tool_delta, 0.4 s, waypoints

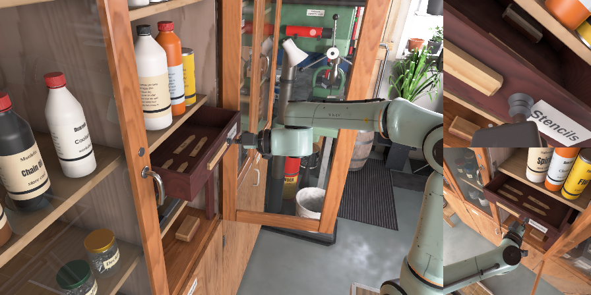R 10 454 783, -96 14 25, 6 -75 65, 40. Camera 1856, 0 52 86, 100 0 0

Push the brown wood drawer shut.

R501511563499498501500
